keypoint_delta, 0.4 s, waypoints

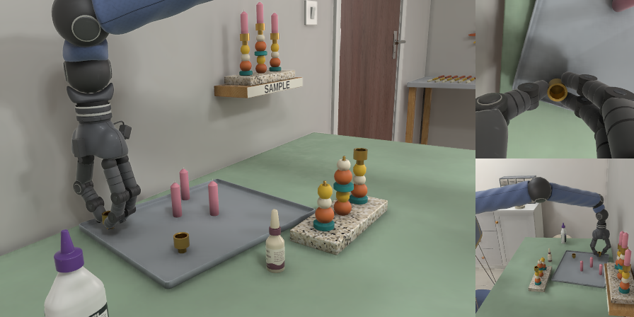R -256 302 725, 1 100 0, 88 -1 -48, 15, tips 0 -19 176, 15 18 178, -15 19 178. Base. Camera 343, -1 27 96, 100 4 0

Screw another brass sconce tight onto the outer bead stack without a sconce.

R558449492510499487489500513t500510496i500492498m500492497 B500500500
